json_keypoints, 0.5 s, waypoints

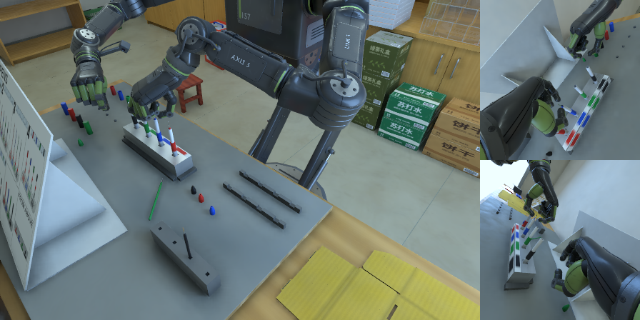R 544 -130 925, 23 47 -85, 39 76 52, 9, tips 18 30 106, 18 65 107, 6 43 74, -10 40 66, -22 39 60. L 497 30 948, 7 -6 -100, -86 49 -9, 5, tips 18 -32 106, 18 -62 107, 6 -43 72, -10 -40 61, -22 -40 56. Base. Camera 790 610 1361, -52 -54 -66, -70 72 -3
{"right": {"points": [516.8, -186.4, 1027.1, 538.5, -141.0, 917.2, 549.9, -118.8, 932.5], "thumb": [17.6, 29.6, 106.3], "index": [17.8, 64.7, 107.3], "middle": [6.1, 43.3, 74.5], "ring": [-9.7, 40.0, 66.0], "little": [-21.5, 39.2, 59.6]}, "left": {"points": [488.9, 36.9, 1067.9, 486.3, 36.4, 947.3, 508.3, 23.8, 949.6], "thumb": [17.6, -32.1, 106.2], "index": [18.4, -61.9, 107.4], "middle": [6.2, -43.2, 71.8], "ring": [-10.0, -40.4, 61.3], "little": [-21.9, -39.6, 55.6]}, "base": [0.0, 0.0, 0.000]}

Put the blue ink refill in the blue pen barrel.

{"right": {"points": [516.9, -186.2, 1027.1, 538.6, -141.0, 917.1, 550.0, -118.6, 932.5], "thumb": [18.0, 29.4, 105.8], "index": [17.7, 64.7, 107.3], "ring": [-9.8, 40.1, 65.3], "little": [-20.5, 39.2, 59.7]}, "left": {"points": [498.4, 45.5, 1109.0, 494.4, 46.1, 988.4, 517.0, 32.5, 990.5], "thumb": [17.6, -31.1, 106.2], "index": [17.3, -62.9, 107.4], "middle": [6.2, -43.2, 73.7], "ring": [-9.9, -40.4, 64.9], "little": [-20.9, -38.6, 59.7]}, "base": [-0.2, 0.2, 0.000]}
